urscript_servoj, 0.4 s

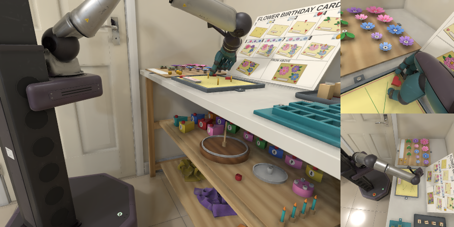R joints 70 57 22 58 30 71 -63, 483 -406 807, 0 47 -88, 100 8 4, 22, tips 15 21 124, 15 73 126, 6 44 74, -10 40 66, -21 39 60. Torso joints 504. Base. Camera -352 -697 901, 81 50 -31, 52 -85 0
servoj([1.2239, 0.9967, 0.3919, 1.0163, 0.5246, 1.2477, -1.1074])
rq_move(196)
set_thumb([0.015, 0.021, 0.124])
set_index([0.015, 0.073, 0.126])
set_middle([0.006, 0.044, 0.074])
set_ring([-0.010, 0.040, 0.066])
set_little([-0.021, 0.039, 0.060])
set_torso([0.504])
set_base([0.000, 0.000, 0.0000])

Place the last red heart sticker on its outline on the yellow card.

servoj([1.2206, 0.9959, 0.3918, 1.0133, 0.5239, 1.2488, -1.1027])
rq_move(197)
set_index([0.015, 0.073, 0.125])
set_middle([0.006, 0.043, 0.074])
set_ring([-0.010, 0.040, 0.065])
